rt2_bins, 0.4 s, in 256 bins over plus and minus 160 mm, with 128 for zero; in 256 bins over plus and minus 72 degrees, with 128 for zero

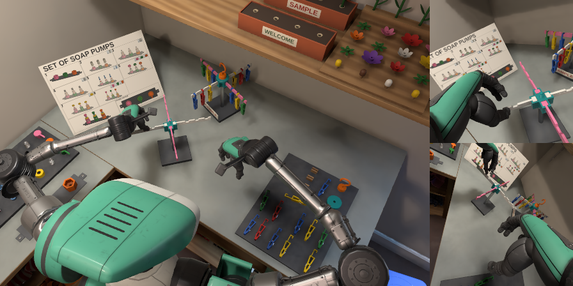R 435 -97 279, 0 -1 -100, 66 75 -1, 62, tips 15 8 124, 24 85 126, 6 85 125, -10 40 65, -22 39 60. L 539 254 205, 31 -18 -93, -76 -64 -12, 20, tips 14 -29 124, 23 -65 125, 7 -64 125, -10 -41 66, -22 -40 58. Base. Camera -103 -246 1181, 54 20 -82, 35 -94 0

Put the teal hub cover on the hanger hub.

0 163 53 92 126 130 144 90 128 128 128 128 128 128 128 128 128 128 128 128 128 128 128 128 127 139 128 128 128 202 128 128 128 128 128 128 128 128 128 128 128 128 129 129 129 128 128 128
